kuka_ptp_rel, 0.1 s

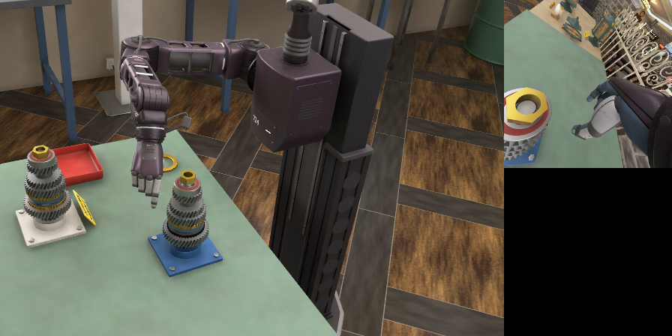R joints 96 15 -87 95 84 -58 20, 475 134 212, 1 0 -100, 43 90 1, 33, tips 13 8 105, 13 71 105, 5 36 62, -8 34 55, -18 33 50. Torso joints 584. Base. Camera 846 1045 992, -46 -68 -58, -86 50 10

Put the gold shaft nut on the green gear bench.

PTP_REL {A1 1.19, A2 -0.08, A3 -0.21, A4 1.86, A5 -2.22, A6 -1.49, A7 6.81}
GRIP(32.8)
